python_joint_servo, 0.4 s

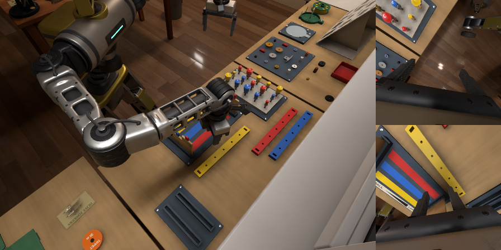R joints 93 34 -95 89 93 -87 19, 490 -150 911, -1 0 -100, 59 -81 0, 46. L joints 109 73 -99 114 99 -96 -51, 379 330 982, 0 0 -100, -100 3 0, 110. Torso joints 373. Base. Camera 543 -525 1527, -20 52 -83, 95 32 -2
right.servo_j([1.617, 0.595, -1.661, 1.548, 1.616, -1.510, 0.324])
right.gripper.move(0.046)
left.servo_j([1.899, 1.281, -1.729, 1.990, 1.721, -1.674, -0.891])
left.gripper.move(0.110)
torso.move(0.373)
base.move(0.000, 0.000, 0.000)

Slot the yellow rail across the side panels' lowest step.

right.servo_j([1.563, 0.511, -1.660, 1.380, 1.582, -1.476, -0.048])
